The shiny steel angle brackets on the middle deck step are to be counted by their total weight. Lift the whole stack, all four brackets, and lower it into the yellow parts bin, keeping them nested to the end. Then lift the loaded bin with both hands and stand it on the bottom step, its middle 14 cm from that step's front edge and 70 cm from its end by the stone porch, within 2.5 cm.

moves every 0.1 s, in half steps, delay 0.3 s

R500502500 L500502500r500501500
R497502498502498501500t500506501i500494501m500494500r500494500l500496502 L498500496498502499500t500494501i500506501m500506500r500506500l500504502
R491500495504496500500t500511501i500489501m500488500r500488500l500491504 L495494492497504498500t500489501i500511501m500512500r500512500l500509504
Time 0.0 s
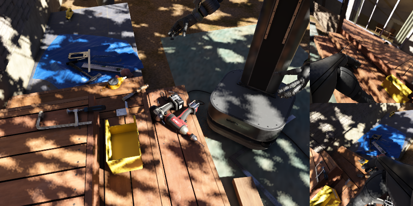C547 R519645497449550430435532569081t513490603i518589604m503590605r489590602l476588586e602599567 L606646405412544517519499598080t513510603i518411604m503411605r489410602l476412586e711613459

R483496490510492504500t500511501i500487501m500488500r500488500 L490482482492508498500t500488501i500513501m500512500r500512500
R472492485514488504500t500512500i500489500m500488500r500489500l500495503e472512497 L482470472489512495500t500488500i500511500m500512500r500512500l500505503
R458488477522482506500t500511500i500489500m500488500r500488500l501493502e454516498 L472454462483518494500t500488500i500511500m500512500r500512500l501507502
R447484472527478510500t500512500i500490500m500489500r500489500l501489502e428514503 L463440454479522492500t500488500i500510500m500512500r500512500l501511502
R438482467531472510500t500507500i500497500m500498500r500494500 L454426448474526489500t500495500i500501500m500501500r500505500l500509501
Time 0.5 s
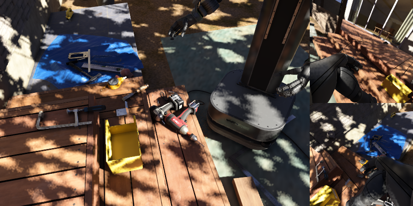C547 R517645497450551430434530569067t513499605i518578606m503579605r490579602l476580589e600599567 L605644404413546518521501598066t513500605i518422606m503421605r489421602l476420589e711613457

R432480465535470512500t501522497i500490499m500495499r500497500l500494500 L450418448472528488500t501480497i500509499m500505499r500504500l500508500
R429478463536470510500t500502500i500498500m500498500 L443410451471528487500t500498500i500504500m500504500r500503500l500503500
R429478463537470513500t501511498i500492499m500493499 L440406456469526486500t500498500m500502500l500503500
R430478461535470512500t500492501i500503500m500499500e377478497 L436404463467524485500t499505501m500502500
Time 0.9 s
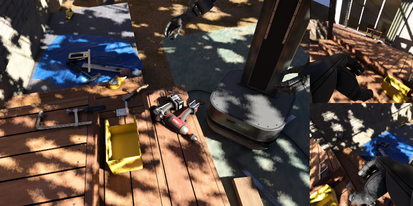C547 R510642493456558432425517564042t513512605i518567606m503567605r490567602l477570592e590602567 L600635398417552523532510594042t513488605i518433606m503433605r490434602l477430592e710613442

R432478462537468513500 L433402471467522482500
R432476462536468510500 L431402479465520481500t500502500
R432478462538468511500 L428404486465518481500
R432478462536470510500 L429406494465516481500
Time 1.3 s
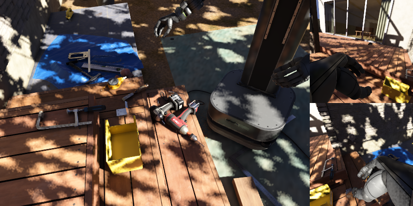C547 R498639486463569438414500551027t513522604i518561605m503563605r490566602l477567591e571601567 L590620390426563525548523585033t513482604i518437606m503436605r490437602l477435592e704611421

R432476462537470513500e395450475 L430410499465514481500
R433476464535470512500e397442472 L436414505463512480500
R433476464535468512500 L440422510463512480500
R433476464536468510500 L448430512463510480500
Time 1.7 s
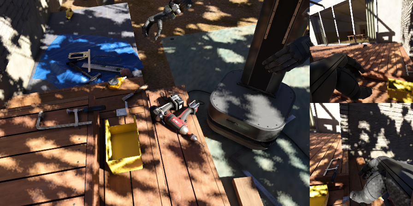C547 R487636480469579448407485532037t513515605i518565605m503564605r490566602l477567591e552595564 L578604387437575518560532574034t513484604i518437606m503437605r490437602l477435592e690608406

R434476462538468511500 L454440514462510481500
R434476462537470513500 L462448512462508481500
R435476465535470512500 L470458510463508484500e441450462
R440478468530472512500 L479468508466508486500e461442460
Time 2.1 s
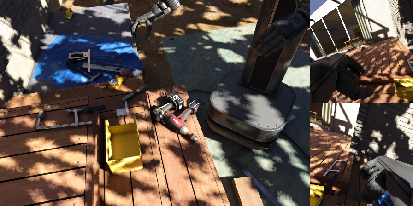C547 R475632474472587460404474511037t513515605i518565605m503564605r490566602l477567591e536586559 L567591387447585505569539562034t513484604i518437606m503437605r490437602l477435592e672602395

R449482473527476510500 L487476506470506488500e474446465
R461486479521482508500 L493484503476506493500e485458474
R474490484514488504500 L496490502483504494500e491468480
R486494492508492502500 Le495476485
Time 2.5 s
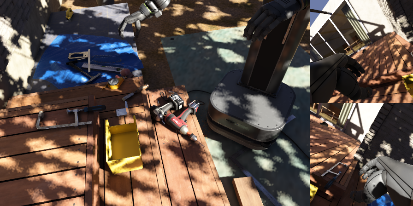C547 R464629468472592473406468488037t513515605i518565605m503564605r490566602l477567591e525579552 L562583388456589489575543549034t513484604i518437606m503437605r490437602l477435592e662594389

hold
hold
R503500499
hold
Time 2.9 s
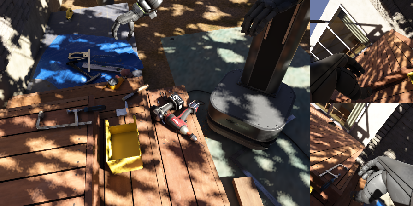C547 R458627465471593480409466476037t513515605i518565605m503564605r490566602l477567591e522578548 L560581388460589479579545542034t513484604i518437606m503437605r490437602l477435592e660589385

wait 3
L504502500
R504500500 L506502501
hold
L504502500
hold
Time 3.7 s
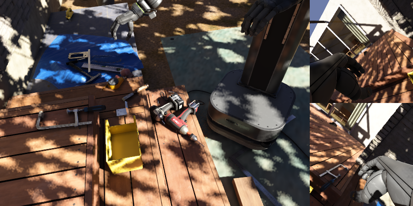C547 R458627465471593480409466476037t513515605i518565605m503564605r490566602l477567591e522578548 L560581388460589479579545542034t513484604i518437606m503437605r490437602l477435592e660588385

hold
R502502501
R502506501 L502506501
R502512501e498508499 L502512501e496508500
R503520502e498518499 L502522501e497518498
R503530499e497528501 L503532499e495528497
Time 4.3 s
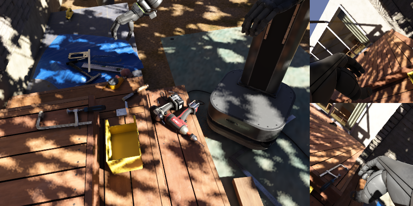C547 R458627465470593480409466476037t513515605i518565605m503564605r490566602l477567591e522578548 L561581388460589479579545542034t513484604i518437606m503437605r490437602l477435592e661588385

R503538499e497536501 L503540499e497538498
R503548499e498544499 L503548499e497546498
R502556501e498552499 L503556502e497552501
R502564501e501560498 L503564502e499556502
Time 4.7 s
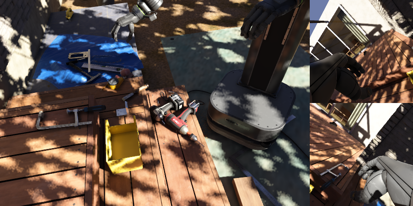C547 R458630465471593480409466476037t513515605i518565605m503564605r490566602l477567591e522583548 L561585388460589479579545542034t513484604i518437606m503437605r490437602l477435592e661593385

R502566501e502562497 L502566501e501558503
R502560501e501556498 L503562499e500554500
R502554501e498552499 L503556499e498552499
R502556501e498552499 L503558499e498552499
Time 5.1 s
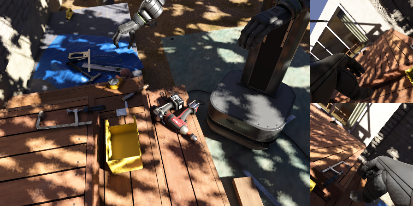C547 R458639465471593480409466476037t513515605i518565605m503564605r490566602l477567591e522590548 L561593389460589479579545542034t513484604i518437606m503437605r490437602l477435592e661600385

R503552499e498552499 L502554501e497550498
R503554499e498552499 L502556501e497550498
R503554499e498552499 L502556501e497552498
R502554501e498552499 L504554500e497552498
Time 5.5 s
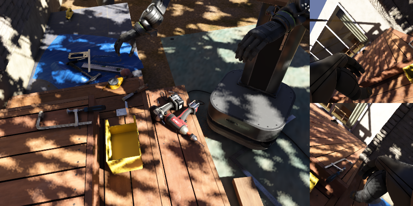C547 R458649465471593480409466476037t513515605i518565605m503564605r490566602l477567591e522599548 L561603388460589479579545542034t513484604i518437606m503437605r490437602l477435592e661609385

R502554501e498554499 L503556499e497552498
R502556501e498554499 L503556499e497554498
R502560501e498556499 L502560501e497556501
R502558501e498554499 L502558501e497554501
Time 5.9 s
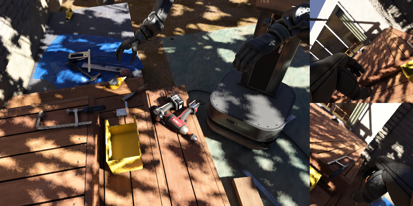C547 R458659465471593480409466476037t513515605i518565605m503564605r490566602l477567591e522611548 L561613389460589479579545542034t513484604i518437606m503437605r490437602l477435592e661621385

R502554501e498552499 L502554501e497552498
R502554501e498554499 L503556499e497552498
R503554499e498552499 L503554499e497552498
R503552499e498550499 L503554499e497550498
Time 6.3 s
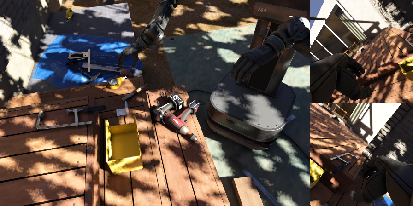C547 R458667465471593480409466476037t513515605i518565605m503564605r490566602l477567591e522618547 L561622388460589479579545542034t513484604i518437606m503437605r490437602l477435592e661628385

R503554499e498550499 L502554501e497550498
R502556501e498554499 L502558501e498552499
R502554501e498552499 L502556501e497552498
R502554501e498552499 L503556499e497552498
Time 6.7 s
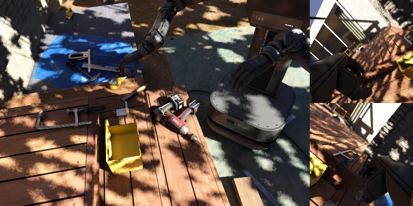C547 R458676465471593480409466476037t513515605i518565605m503564605r490566602l477567591e522627547 L561631388460589479579545542034t513484604i518437606m503437605r490437602l477435592e661637385

R502556501e498554499 L503556499e498554499
R502556501e498554499 L502556501e497554501
R500554500e498552499 L502556501e496552500
R500554500e498552499 L502556501e497552498
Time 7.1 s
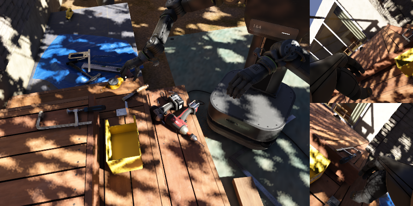C547 R458685465470593480409466476037t513515605i518565605m503564605r490566602l477567591e522636548 L561640388460589479579545542034t513484604i518437606m503437605r490437602l477435592e661646385

R502554501e498552499 L503556499e497552498
R503554499e498552499 L503556499e497552498
R503556499e498554499 L502556501e497552498
R503556499e498554499 L502556501e497552498
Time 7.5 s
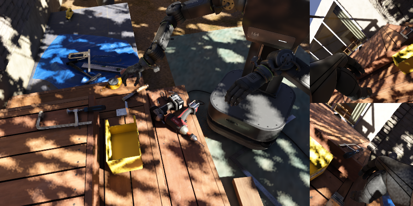C547 R458696465471593480409466476037t513515605i518565605m503564605r490566602l477567591e522648548 L561651389460589479579545542034t513484604i518437606m503437605r490437602l477435592e661658385

R502554501e498552499 L502554501e497552498
R502548501e497546501 L502548501e495548497
R500538500e494540501 L503540499e493542496
R500530500e496530500 L503530499e493532496
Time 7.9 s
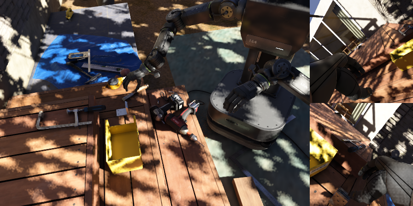C547 R458704465471593480409466476037t513515605i518565605m503564605r490566602l477567591e522655547 L561659388460589479579545542034t513484604i518437606m503437605r490437602l477435592e661665385

R500520500 L503520499
L502512501
hold
hold
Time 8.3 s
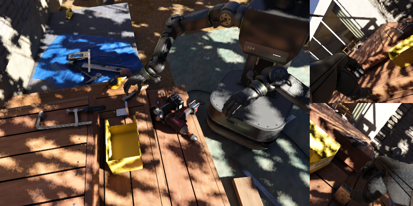C547 R458711465471593480409466476037t513515605i518565605m503564605r490566602l477567591e522662548 L561666388460589479579545542034t513484604i518437606m503437605r490437602l477435592e661672385

hold
hold
R496510500501500498500
R487522499
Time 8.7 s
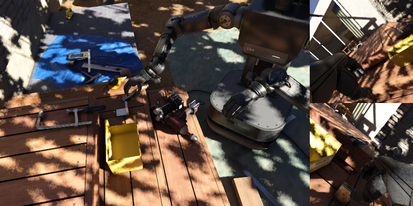C547 R458712465471593480409466476037t513515605i518565605m503564605r490566602l477567591e522663548 L561667389460589479579545542034t513484604i518437606m503437605r490437602l477435592e661674385

R473540495503502495500
R460556492502502492500
R457570490502502492500
R460574492502502492500t500504500i500497500m500498500r500497500l500496500
R471570494t500506500i500495500m500496500r500495500l500494500
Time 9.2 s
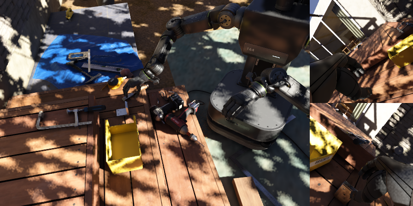C547 R456715465472594481409468476037t513515605i518565605m503564605r490566602l477567591e522666546 L561667389460589479579545542034t513484604i518437606m503437605r490437602l477435592e661674385

R482560496m500496500r500495500l500494500
R492546498t500501500i500498500m500498500r500496500
R496532500t500510498i500495499m500498500r500497500
Rt500501500i500498500
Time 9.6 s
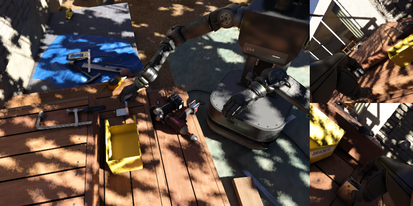C547 R450727463476596483407473476032t513518605i518562605m503562605r490563602l477564591e523674538 L561667388460589479579545542034t513484604i518437606m503437605r490437602l477435592e661674385

Rt500507499i500497500
Rt500496501i500501501
Rt499500500i500499500m500498500r500497500l500497500
Rt500503500i500495500m500496500r500495500l500495500
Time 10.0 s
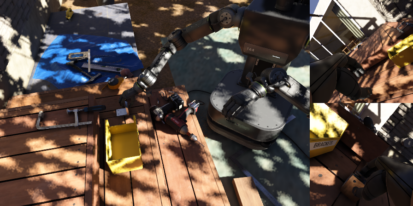C547 R448733463476596483407473476022t513524604i518557605m503559605r490559602l477560591e524677535 L561667388460589479579545542034t513484604i518437606m503437605r490437602l477435592e661674385

Rt500504500m500496500r500495500l500495500
Rt500504500i500495500m500496500r500494500l500495500
Rt500503500i500495500m500496500r500494500l500496500
Rt500504500i500495500m500496500r500494500l500496500
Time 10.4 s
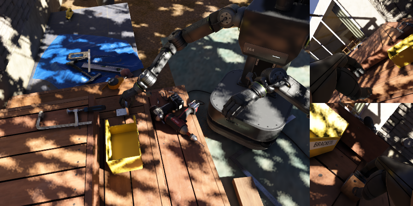C547 R448733463476596483407473476020t513524604i518556605m503557605r490556602l477558591e524677534 L561667388460589479579545542034t513484604i518437606m503437605r490437602l477435592e661674385

Rt500504500i500500499m500496500r500494500l500496500
Rt500499500i500501499m500496500r500494500l500496500
Ri500501500m500496501r500500499l500496500
Ri500501500m500495500r500500499l500495500
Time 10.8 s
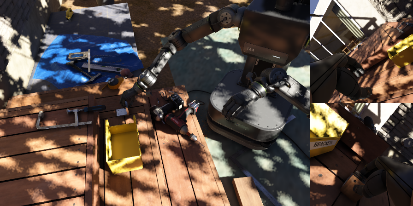C547 R448733463476596483407473476010t513529604i518551606m503552605r490549603l477552591e524677534 L561667388460589479579545542034t513484604i518437606m503437605r490437602l477435592e661674385

Rt500502499m500500499r500498499l500499500
Rt501513496i500495498m500498498r500497499
Rt503527488i499487495m500494496r501496498
Rt505537478i499480491m501488494r501493497
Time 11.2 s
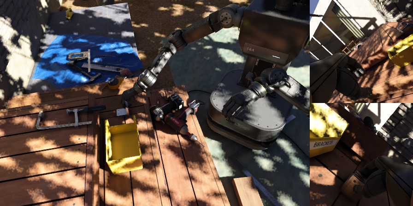C547 R448733463476596483407473476010t513528604i518552605m503548606r489548603l477546592e524677534 L561667388460589479579545542034t513484604i518437606m503437605r490437602l477435592e661674385

Rt505537476i499480491m501487494
Ri500479490r501493497
Rt504535477i500478489m500487493
Ri500477489
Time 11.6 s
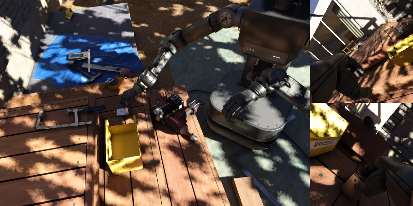C547 R448734463476596483407473476005t514533603i517551604m503548605r489547602l477547592e524677534 L561667388460589479579545542034t513484604i518437606m503437605r490437602l477435592e661674385

Rr501496498
Rt502534477m502489494
hold
Ri500476488r500498499
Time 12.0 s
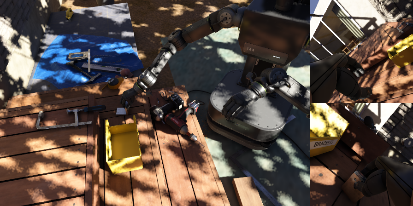C547 R448734463476596483407473476003t515534603i516551605m502547605r490544601l477547592e524677534 L561667388460589479579545542034t513484604i518437606m503437605r490437602l477435592e661674385

hold
Rt500534478
Ri498477488
hold
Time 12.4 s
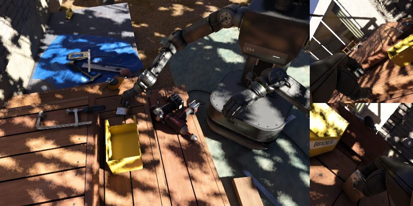C547 R448734463476596483407473476003t516534603i517551605m505547605r490543601l477547592e524677534 L561667388460589479579545542034t513484604i518437606m503437605r490437602l477435592e661674385

hold
hold
hold
Rt499534478r501497499
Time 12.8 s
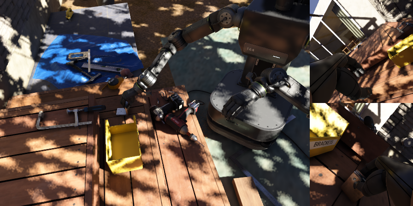C547 R448734463476596483407473476004t516533603i519551605m505547605r490544601l477547592e524677534 L561667388460589479579545542034t513484604i518437606m503437605r490437602l477435592e661674385

hold
hold
hold
hold
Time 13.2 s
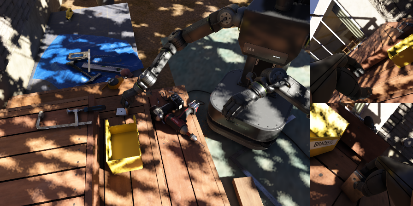C547 R448734463476596483407473476004t516533603i519551605m505547605r490544601l477547592e524677534 L561667388460589479579545542034t513484604i518437606m503437605r490437602l477435592e661674385

Rt499534478r500496498
hold
hold
Rt499534478
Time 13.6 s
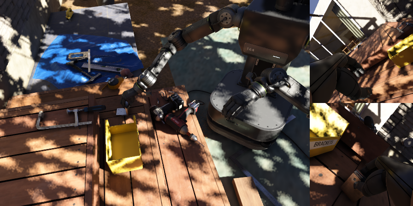C547 R448734463476596483407473476004t516533603i519551605m505548605r490545602l477547592e524677534 L561667388460589479579545542034t513484604i518437606m503437605r490437602l477435592e661674385

hold
Rt498534478
hold
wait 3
Rr501495498
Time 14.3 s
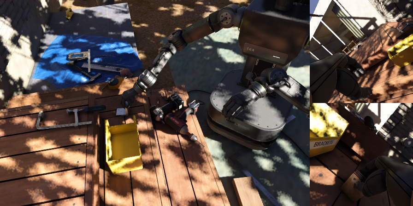C547 R448734463476596483407473476004t515533603i519551605m505548605r489545602l477547592e524677534 L561667388460589479579545542034t513484604i518437606m503437605r490437602l477435592e661674385

hold
hold
Ri497477488
hold
hold
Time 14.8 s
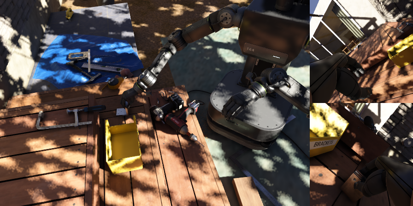C547 R448734463476596483407473476004t515533603i519551605m505548605r490545602l477547592e524677534 L561667388460589479579545542034t513484604i518437606m503437605r490437602l477435592e661674385

Rt498534478
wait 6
R502494501t498534479
R502484501
R501466498500498500500
R501444498500494500500t499534478
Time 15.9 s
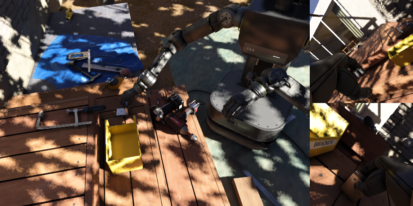C547 R448734463476596483407473476004t514533603i519551605m505548605r490545602l477547592e524677534 L561667388460589479579545542034t513484604i518437606m503437605r490437602l477435592e661674385

R500418496499490502500t499535478
R501398494499486502500
R502386485499480502500r501494497
R504382474500476500500
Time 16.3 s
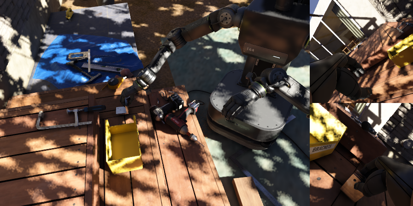C547 R448728463477596483407473475004t514532603i519550605m505548605r490546602l477547592e523675536 L561667388460589479579545542034t513484604i518437606m503437605r490437602l477435592e661674385

R506390457500470500500
R507402439500464500500
R506426417500458500500
R508446399500454500500
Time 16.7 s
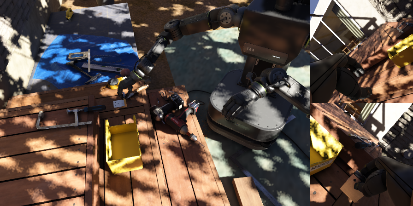C547 R448710460479596480411473464004t514533603i519550605m505548605r490546602l477547592e519665540 L561667388460589479579545542034t513484604i518437606m503437605r490437602l477435592e661674385

R511466382499452502500
R512478374499452502500
R512488366499452502500
R513494365499452502500t500535478
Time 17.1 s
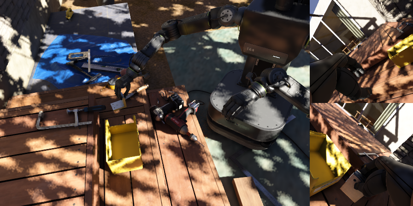C547 R450699446485596476421474444004t514533603i519550605m505548605r490546602l477547592e515661535 L561667388460589479579545542034t513484604i518437606m503437605r490437602l477435592e661674385

R513496365497452501500i498477488
R514496367497454501500
R512494378499458502500
R510496396499464502500
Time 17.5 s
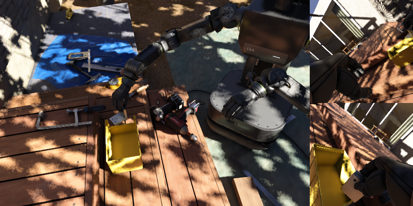C547 R451697424492596473440474425004t514533603i519550605m505548605r490546602l477547592e513665516 L561667388460589479579545542034t513484604i518437606m503437605r490437602l477435592e661674385

R511496422499474502500t500534478i499477487
R509498447499482502500
R509498470499490502500r501495498
Rt500535478i498478488m499489494
